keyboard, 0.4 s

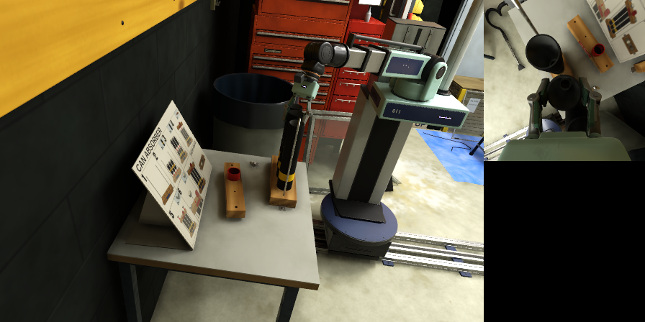R 218 465 989, -24 87 -42, -86 0 50, 51. Camera 731, 5 54 84, 100 -9 0

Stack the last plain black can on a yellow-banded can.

> f4 z11
